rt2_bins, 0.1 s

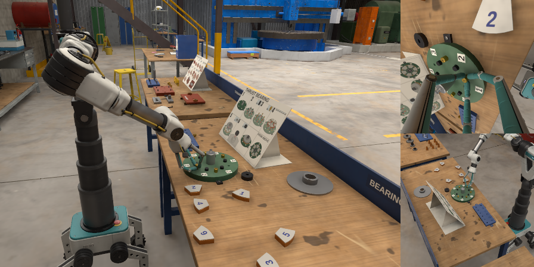R 429 -376 860, 48 28 -83, -79 54 -27, 9, tips 0 -12 198, 6 3 198, -13 7 199. Base. Camera 124 -1410 1434, 28 89 -37, 96 -29 1

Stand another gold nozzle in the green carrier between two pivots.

0 128 128 128 128 128 128 255 128 128 128 128 128 128 128 128 128 128 128 128
